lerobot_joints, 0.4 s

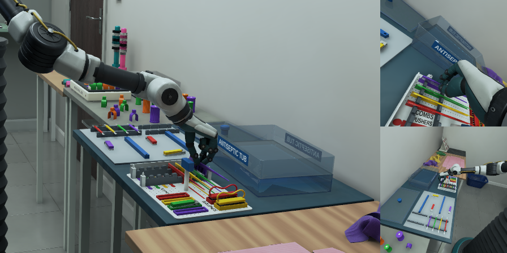R joints -1 53 63 57 -32 2, 386 -668 46, 8 0 -100, 91 -40 7, 0, tips 14 39 124, 24 53 126, 6 55 125, -10 43 56, -22 42 51. Torso joints 448. Base. Camera -820 -1747 542, 71 66 -24, 69 -72 6
{"j1.pos": -0.9, "j2.pos": 53.3, "j3.pos": 63.4, "j4.pos": 56.6, "j5.pos": -32.3, "j6.pos": 2.2, "grip.pos": 0, "thumb_x.pos": 14.5, "thumb_y.pos": 39.2, "thumb_z.pos": 124.1, "index_x.pos": 23.7, "index_y.pos": 52.8, "index_z.pos": 126.0, "middle_x.pos": 5.7, "middle_y.pos": 54.6, "middle_z.pos": 124.9, "ring_x.pos": -10.5, "ring_y.pos": 42.6, "ring_z.pos": 55.6, "little_x.pos": -22.3, "little_y.pos": 41.7, "little_z.pos": 50.6, "t1.pos": 447.7, "forward.pos": 0.0, "left.pos": 0.0, "turn_left.pos": 0.0}

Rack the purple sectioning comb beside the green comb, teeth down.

{"j1.pos": 2.2, "j2.pos": 51.9, "j3.pos": 58.8, "j4.pos": 62.5, "j5.pos": -31.6, "j6.pos": -8.1, "grip.pos": 0, "thumb_x.pos": 16.6, "thumb_y.pos": 50.3, "thumb_z.pos": 120.1, "index_x.pos": 22.2, "index_y.pos": 46.7, "index_z.pos": 123.6, "middle_x.pos": 5.8, "middle_y.pos": 49.7, "middle_z.pos": 122.6, "ring_x.pos": -10.2, "ring_y.pos": 42.4, "ring_z.pos": 55.8, "little_x.pos": -22.0, "little_y.pos": 41.7, "little_z.pos": 50.5, "t1.pos": 447.7, "forward.pos": 0.0, "left.pos": -0.1, "turn_left.pos": 0.0}
